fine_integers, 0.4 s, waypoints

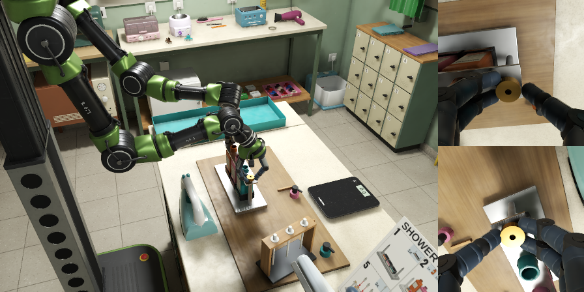R 584 -265 170, -1 -1 -100, -96 28 1, 16, tips 0 -17 145, 12 16 146, -12 16 146. L 582 -22 168, 0 0 -100, 20 98 0, 23, tips 0 20 145, 12 -20 147, -12 -19 146. Base. Camera 236 -1160 1006, 21 78 -59, 96 -28 -3
58378,-26465,16974,18759,-25066,19,1640,0,-1744,14499,1151,1634,14618,-1152,1578,14629,58183,-2221,16826,-3158,-31251,19,2281,0,2037,14541,1152,-1969,14652,-1151,-1939,14636,0,0,0

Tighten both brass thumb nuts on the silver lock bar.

58263,-26825,16780,13306,-28380,-7,184,0,-812,14158,1152,662,14259,-1151,797,14356,58249,-2368,16771,-10725,-29530,107,1571,0,1414,14542,1151,-1849,14608,-1151,-1733,14645,0,17,2
